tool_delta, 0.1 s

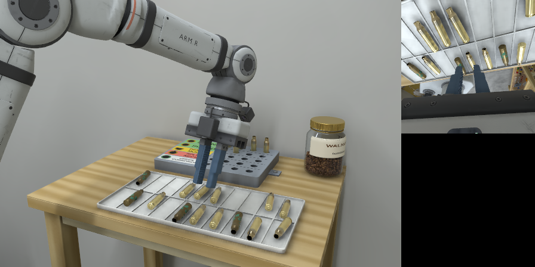R 8 287 649, -24 93 -29, 81 3 -59, 19. Camera 355, 0 29 96, 100 0 0

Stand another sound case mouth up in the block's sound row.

R489502514495491491500
